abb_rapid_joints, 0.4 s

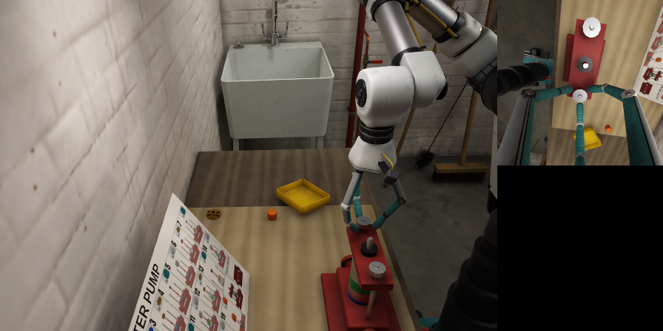R joints 133 9 -108 122 121 -63 119, 383 102 223, 0 0 -100, 94 -34 0, 36, tips 0 -24 199, 21 12 199, -21 12 200. Torso joints 335. Camera 560 731 788, 7 -83 -56, -100 -5 -5
MoveAbsJ [132.6,8.8,-108.1,121.7,121.3,-62.9,118.8], vmax, fine, tool0;
g_MoveTo 36.2;
Set_thumb [0.0,-24.5,199.5];
Set_index [21.3,12.3,199.1];
Set_middle [-21.3,12.0,199.7];
Set_torso [334.9];

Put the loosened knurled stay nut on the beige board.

MoveAbsJ [132.5,8.8,-108.0,121.7,121.3,-63.0,118.5], vmax, fine, tool0;
g_MoveTo 28.1;
Set_thumb [0.0,-19.5,199.5];
Set_index [18.3,10.3,200.1];
Set_middle [-16.3,9.0,199.7];
